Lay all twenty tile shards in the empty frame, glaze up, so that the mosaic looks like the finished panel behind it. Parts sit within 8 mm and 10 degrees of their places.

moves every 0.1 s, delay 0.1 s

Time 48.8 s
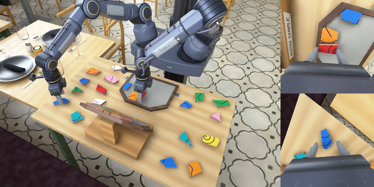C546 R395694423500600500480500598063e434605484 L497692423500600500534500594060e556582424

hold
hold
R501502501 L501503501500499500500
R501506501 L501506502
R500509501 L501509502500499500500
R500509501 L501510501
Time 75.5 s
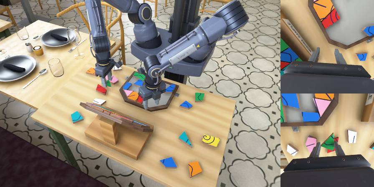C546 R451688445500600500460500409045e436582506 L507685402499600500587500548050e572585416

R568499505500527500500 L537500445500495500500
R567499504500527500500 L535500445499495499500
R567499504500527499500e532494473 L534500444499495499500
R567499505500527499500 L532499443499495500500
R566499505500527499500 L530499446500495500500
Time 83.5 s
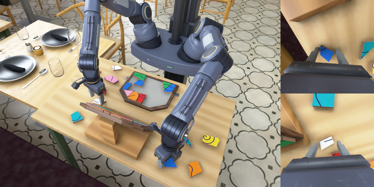C546 R440694421500600500426500567065e445589484 L520699340499600500578500563059e565620402

L501499501500500500490
L501495501500500500490
L501489501500500500490
L500482504500499500500
L500477508500497500500
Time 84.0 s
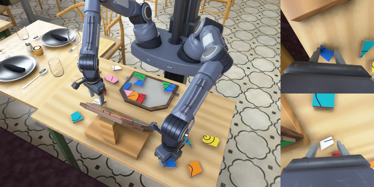C546 R440694421500600500426500567065e445589484 L520697340500600500578500563046e565619402

L500477518500493500500
L500483533500487500500e519469506
L500490548500481499500
L500495558500477500500
L499498566501474500500
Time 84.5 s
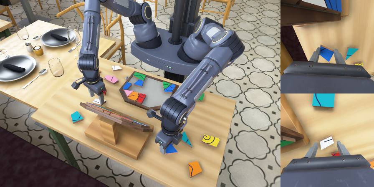C546 R440694421500600500426500567065e445589484 L520688353500600500566500576046e573604405

L499499567501474500500
L499499567501474500500
L500499567501473500500
L500500567501473499500
L499501563501475499500
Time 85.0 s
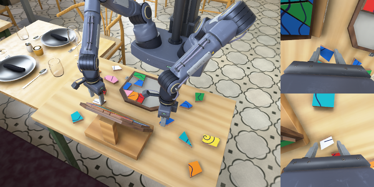C546 R440694421500600500426500567065e445589484 L520688386499600500524500597046e577584416

L499503558500477500500e491482517
L500505552500479500500
L500506541501483500500
L500506530501488500500
L500504520500492500500
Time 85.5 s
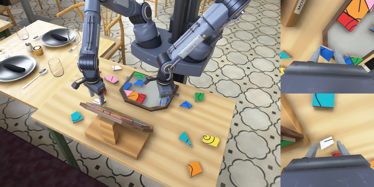C546 R440694421500600500426500567065e445589484 L520690414500600500485500599046e573574426

L500502511500496500500
L500501505500498500500
hold
hold
hold
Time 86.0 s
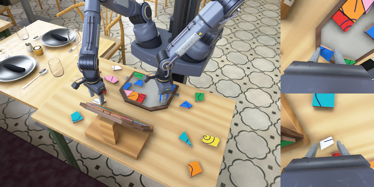C546 R440694421500600500426500567065e445589484 L520692420500600500477500597046e570573427

hold
hold
L501499500
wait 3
R501502501 L501503501500501500500
R501505501 L501507501500502500500
R501507501 L501509501
R500507501 L500509501
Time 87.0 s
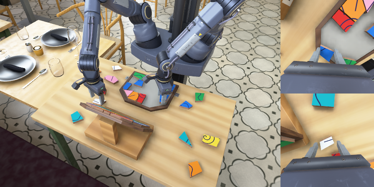C546 R440695421500600500426500567065e445590484 L520693420500600500479500598046e570574427

R500506501 L500508501
R500505501 L500505500
L501502501
hold
hold
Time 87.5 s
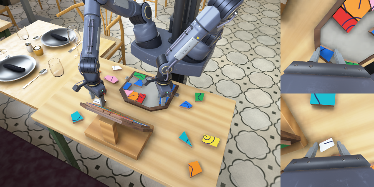C546 R440698421500600500426500567065e445591483 L520697420500600500479500598046e567576425

hold
R501499500
R501499500500500500460 L500499500500500500531
R501499501500500500460
R500499501500500500460
hold
R500499501500500500460
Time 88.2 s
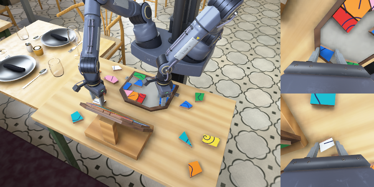C546 R440698421500600500426500567057e445591483 L520697420500600500479500598051e567576425

R501499501500500500490
R501498501500500500490
R501493500500500500490 L501495501
R501487500 L501489501
R505481501 L503483498500498500500
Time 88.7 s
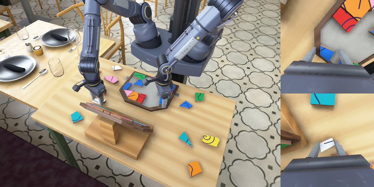C546 R440697421500600500426500567051e445591483 L520696420500600500479500598077e568575425

R512478502500499500500 L507481493500496500500
R527481504500497500500 L516484482500491500500
R543488506500496500500 L524490471500487500500
R559494507500495500500e519487497 L534495461500482500500
R568498508500494500500 L539498455500479500500
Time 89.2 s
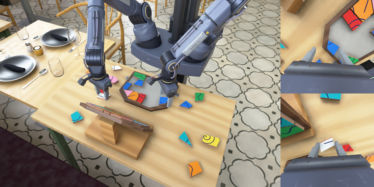C546 R450689422500600500424500565051e450584485 L526689413500600500468500595077e576572428

R569499509500494500500 L540499454499477500500
R569499509500494500500 L540500454499478500500
R569499510500494499500 L540499454500478500500
R570500510500494499500 L540500453500477500500
R567500509500494500500 L538501455499478499500
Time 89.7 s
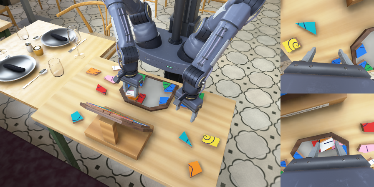C546 R486688425500600500417500556051e465578481 L546688388500600500434500575077e587574425

R565501508500494500500e533502486 L537503457499479499500e511516486
R558503508500495499500 L533507461500482500500
R549505507500496499500 L528510467500484500500
R538505506500497500500 L521510475499488500500
R526504504500497500500 L514508483499491500500
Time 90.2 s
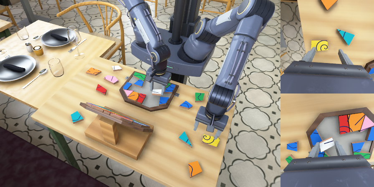C546 R515689428500600500413500549051e481578474 L563691367500600501413500549077e593582419

R515502503 L509505491
R507500502 L504502496500498499500
hold
hold
hold
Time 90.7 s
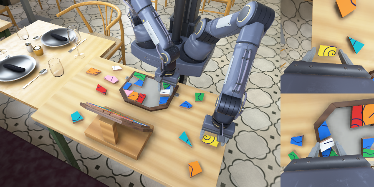C546 R526691429500600500411500546051e487579472 L569694360501600501408500539077e593586416

hold
hold
L499498502
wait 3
R500503501500499500500 L499503501
R501506501 L499506501
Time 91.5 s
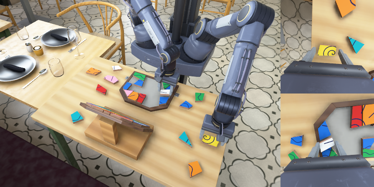C546 R526691429500600500411500546051e487579472 L568694360501600500408500539077e593585416

R500509501500499500500 L500508501
R500509501 L500508501
R500507501 L500507502
R500505501 L500505501
hold
